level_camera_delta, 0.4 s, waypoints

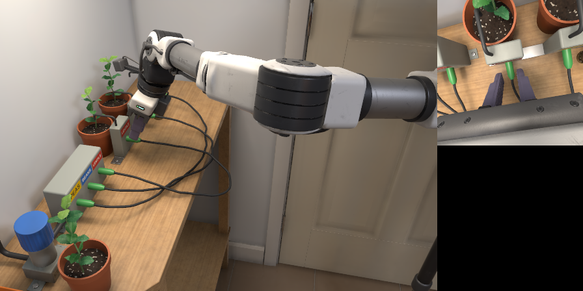R -187 558 795, -37 93 6, 21 2 98, 25. Camera 626, 0 60 80, 100 0 0

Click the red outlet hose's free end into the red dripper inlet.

R537423489500500498540
